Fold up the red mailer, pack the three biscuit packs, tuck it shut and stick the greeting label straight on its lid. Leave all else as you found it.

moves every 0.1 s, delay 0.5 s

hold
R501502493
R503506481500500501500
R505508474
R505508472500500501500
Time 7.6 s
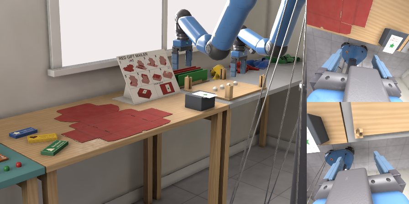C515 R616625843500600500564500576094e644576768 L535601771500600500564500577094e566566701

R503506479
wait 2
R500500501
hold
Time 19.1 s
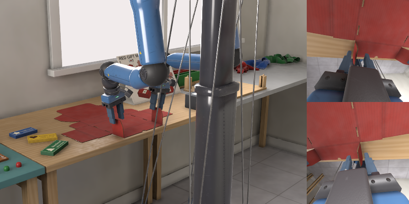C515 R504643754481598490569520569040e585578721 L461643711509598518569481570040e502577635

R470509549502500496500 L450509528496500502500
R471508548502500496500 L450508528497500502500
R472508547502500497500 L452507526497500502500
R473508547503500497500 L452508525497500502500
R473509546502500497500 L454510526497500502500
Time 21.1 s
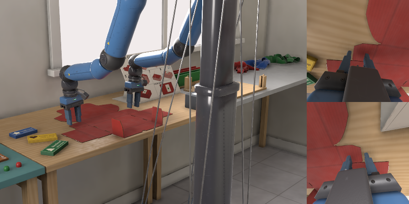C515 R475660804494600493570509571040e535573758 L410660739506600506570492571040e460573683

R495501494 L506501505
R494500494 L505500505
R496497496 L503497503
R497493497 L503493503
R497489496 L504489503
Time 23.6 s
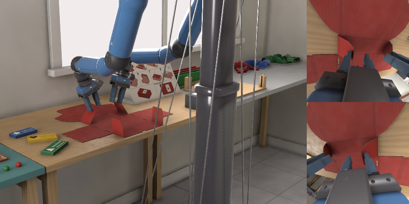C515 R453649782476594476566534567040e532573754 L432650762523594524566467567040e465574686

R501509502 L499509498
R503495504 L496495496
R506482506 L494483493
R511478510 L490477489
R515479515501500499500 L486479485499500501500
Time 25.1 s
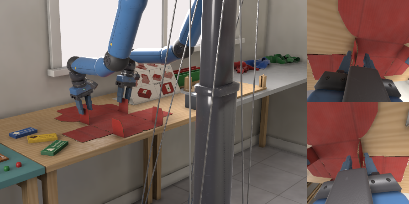C515 R463648793485598487569520570040e535574754 L422648751513598515569481570040e465575683

R561514505504500494500 L497513439494500504500
R561514505504500494500 L498514439494500504500
R552519504502500494500 L499519448494500502500
R539524502500500494500 L499524461494500500500
R521530501499499494500 L499530479494501498500
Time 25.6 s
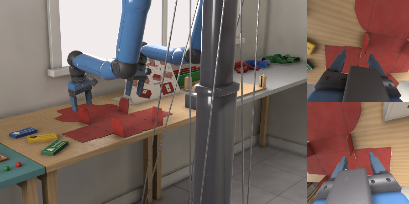C515 R479641795482598495569516570074e548579746 L420641735504598517569485570077e473579671

R506532501497499495500 L499532494495501497500
R500520501 L499520500497500498500
hold
hold
R501499498
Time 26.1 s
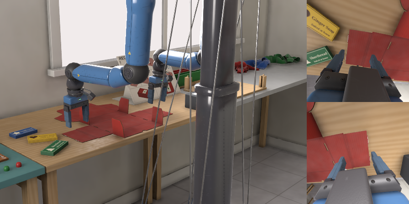C515 R507652796493600499570506571080e560581736 L419652708501600507570494571080e483581659

hold
R500500500 L500500500
R500503502 L500504501
R500508502 L501509502
R501511502 L501510502
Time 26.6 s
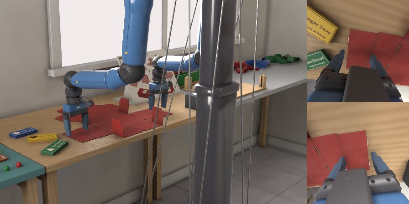C515 R507659796496600496570506571080e558581738 L419659707503600503570495571080e481581661

R501509501 L501509500
R499505499 L501506501
R497502496 L503502503
R495501494 L505500506
R495501494 L505500506
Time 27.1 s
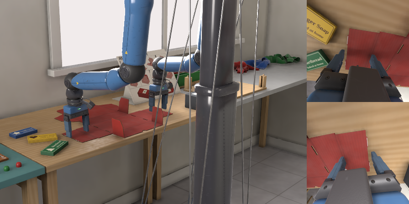C515 R507662797496600496570506571080e558581739 L419662708503600503570495571080e480581661

R496499496 L503498504
R497495497 L502494503
R497491497 L503490502
R497488496 L504488503
R496485494 L506485504
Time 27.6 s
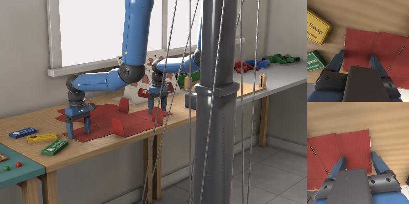C515 R506663796497600497570505571082e557581739 L421663709503600503570496571081e480581662

R494482493 L507483506
R492481491 L509482509502500498500
R489480488497500503500 L512481512503500497500
R487481485495500505500 L514481514505500495500
R485483484493500506500 L516483516507500493500
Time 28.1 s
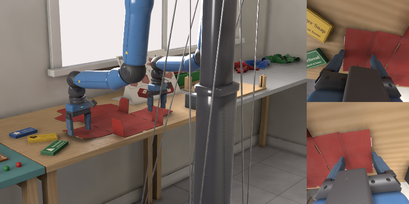C515 R506659795497600497570504571082e558581738 L421659710502600502570497571081e481581661

R483487482492499507500 L517487517507500492500
R482491481492499508500 L518491518507501492500
R481495480492500508500 L519495519508501492500
R481498480491500507500 L519498519508500492500
R482502481491500507500 L518502518508500492500
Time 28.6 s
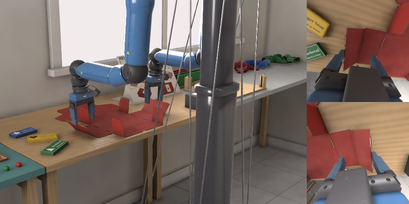C515 R501647790494600494570509571082e559581737 L426647715505600506570492571081e483581660

R483505482492500507500 L517505518507500492500
R485509484494500506500 L516509516506500494500
R487514487 L513514513
R490517489 L510517510
R492516492 L507516508
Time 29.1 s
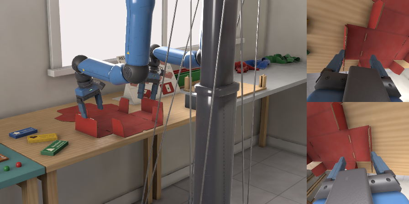C515 R492642781482597482568525569080e559581736 L435642724517597518568475569080e483581660

R495517494 L505517505
R496518496 L504518503
R502510502500500500514 L498510498499500500514
R511496511502500499500 L489496489498500502500
R518491518503500498500 L482490482498500503500
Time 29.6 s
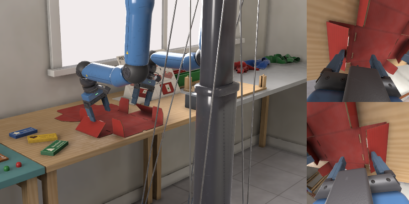C515 R484649774476594476566534567080e558581737 L442649732523594524566467567080e483581660

R522495522503500497500 L480494477497500503500
R519502520502500497500 L482503480
R512510514 L487511487499500501500
R506517507 L493516494499500501500
R502520501 L498520499
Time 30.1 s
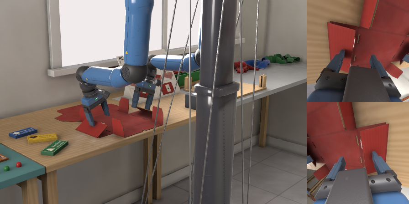C515 R486652776477595478567532567091e558581737 L440652729522595522567469568080e483581661

R498516498501500500500 L502516502
R496507496 L505507504
R495501494 L505501505
R495500494 L505500504
R496498496 L504498504
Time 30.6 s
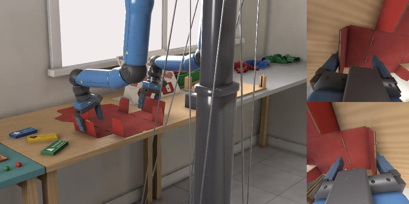C515 R494657783480596480568528568094e558581738 L433657722519596519568473568094e482581661

R496495496 L504495504
R496491496 L504491504
R496487495 L505487504
R494484494 L507484505
R493482492 L508482507
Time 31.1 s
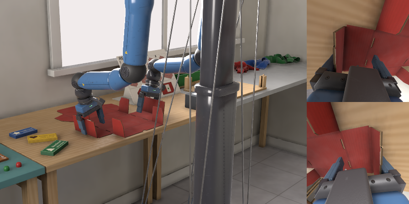C515 R492660782481596481568527568094e558581738 L435660723518597519568474569094e481581661

R491481490 L510482509
R489481488 L512481512
R487482486 L514482514
R485484484 L516485516
R484487483 L517488517
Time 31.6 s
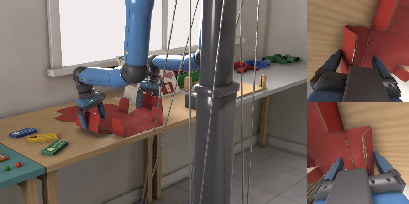C515 R491653781482597482568526569094e558581737 L435653724517597518568475569094e483581660

R483491482 L517491517
R483494482 L517495517
R484497484 L517498517
R487491488501500502500 L513491513502499500500
R493477493505501503500 L507476507503498505500
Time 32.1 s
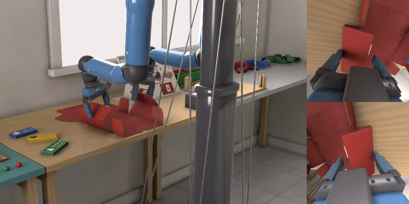C515 R485643775482597482568526569094e559581736 L441643730517597518568475569094e484581660

R499468497507500503500 L502468505503501508500
R504470497508496503500 L501473505503506508500
R509482494507488502500 L498485509501515507500
R514497492506478499500 L495499514499525506500
R517506492505472498500 L493508519497531505500
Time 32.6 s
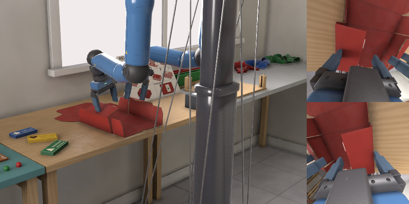C515 R478637767480597484568525569094e558581736 L449637738515597519568476570094e484581660

R517508492504469497500 L492511521497532504500
R519508491504469497500 L492510520497533504500
R519508491504469498500 L493509518497533505500
R520507490505469498500 L494510518497533505500
R520507490505469497500 L493512518497533505500
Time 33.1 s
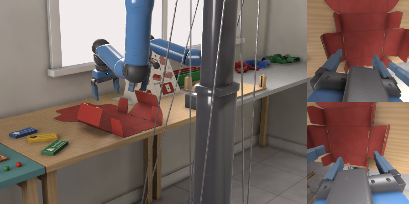C515 R483628764481598493548516586094e564581733 L448629743507598519587485546094e483581662

R520508491505469497500 L493518516497533505500
R519508492505469497500 L493528514497532505500
R519509492504469497500 L495538510498530504500
R518510492504470498500 L497547504498526503500
R516517493504475498500 L499546499499519503500
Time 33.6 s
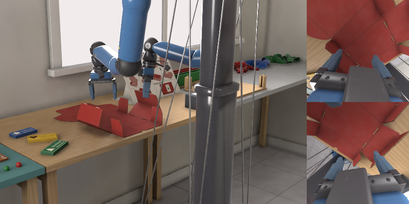C515 R493632759490599492491507599094e570581730 L444635754507600507599495485094e476578677

R511529496503483498500 L500535498500511502500
R507536499501491499500 L502525498500505501500
R503536500 L504519496
R501527500 L504512496
R500513501 L504513495
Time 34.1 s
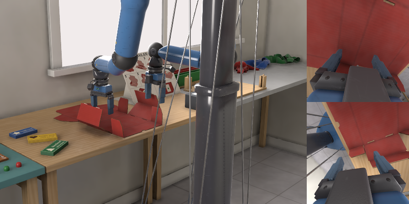C515 R504639754499600499435500576094e580579727 L441657759501600500574499433094e472574690

hold
hold
hold
hold
hold
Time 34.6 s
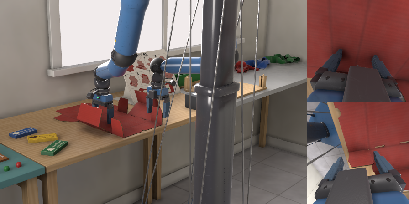C515 R506654753500600500429500570094e579579727 L441663759500600500571500430093e471572692

R498500502
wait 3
R494500504
R489499507
R488496508
R490493509
R491489510
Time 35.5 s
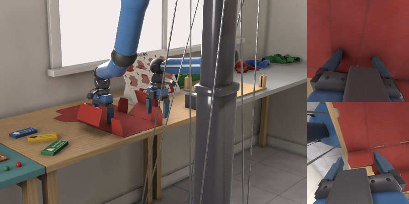C515 R506654754500600500429500570094e579579727 L441663759500600500571500430093e471572692

R488485512
R484484515
R481485518501500501500
R478489521
R480493520
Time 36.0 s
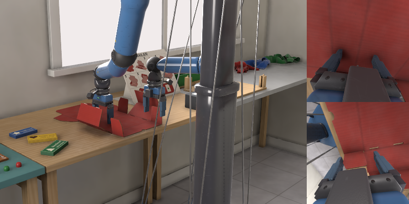C515 R502653756500600499429501570094e575580728 L441663759500600500571500430093e471572692

R494498507
R509503491
R516508482
R513511479501500501460
R501513473501500501460
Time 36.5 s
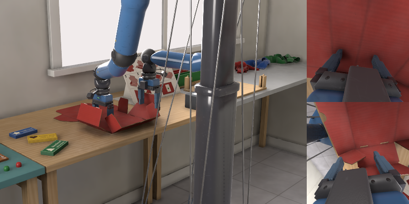C515 R494644764501600499429501570094e565581732 L441663759500600500571500430093e471572693

R488514467501500501460
R486517460502500503500
R488520456504500505460
R489521456504500505464
R486518460503500505500
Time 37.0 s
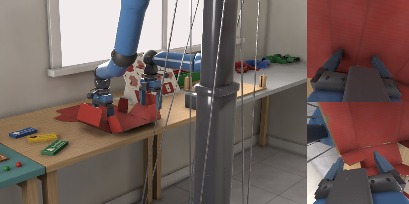C515 R498646758500600500429500570094e572581729 L441663759500600500571500430093e471572693

R480514468
R477509478500500501500
R480504490
R486500500
R491493505
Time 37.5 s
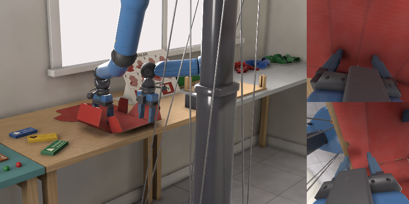C515 R491657734493599508429490570040e572581734 L441663759500600500571500430093e471572692

R493487506
R490483509501500501500
R488482512501500502500
R485483514501500502500
R483485516502500502500
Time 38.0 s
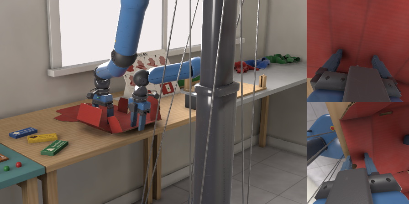C515 R482660726491599509430488570040e564581733 L441663759500600500571500430093e471572692

R481488518502500502500
R482492517502500502460
R490499510
R500507501
R504510497
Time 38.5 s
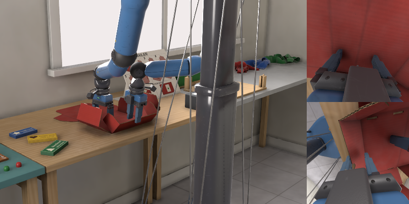C515 R478651730490599510430486570041e562581733 L441663759500600500571500430093e471572693

R504509497
R502506499
hold
hold
R499504502 L501509497
